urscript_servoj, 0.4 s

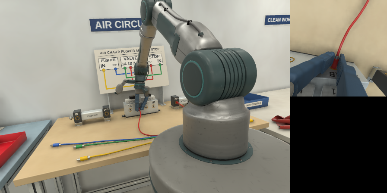R joints -15 50 86 13 44 -7, 631 198 913, -4 15 -99, -21 97 16, 12. Torso joints 247. Base. Camera -332 178 1230, 97 -3 -24, -5 -100 -8
servoj([-0.2576, 0.8762, 1.4962, 0.2265, 0.7734, -0.1170])
rq_move(221)
set_torso([0.247])
set_base([0.000, 0.000, 0.0000])

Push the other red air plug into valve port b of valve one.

servoj([-0.2577, 0.8732, 1.5003, 0.2250, 0.7729, -0.1156])
rq_move(189)
set_base([0.000, 0.000, 0.0001])
